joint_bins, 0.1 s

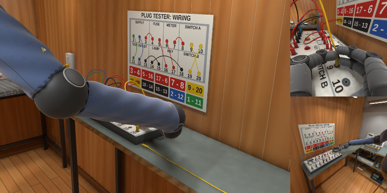R joints 38 29 -53 57 -40 41 110, 888 -78 78, 26 95 -15, 96 -26 -1, 0, tips 0 -14 160, 15 3 160, -15 11 160. Torso joints 929. Base. Camera 244 -1148 546, 47 83 -30, 87 -49 1

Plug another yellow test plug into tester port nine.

128 128 127 126 128 129 127 1 128 128 128 128 128 128 128 128 128 128 128 128 128
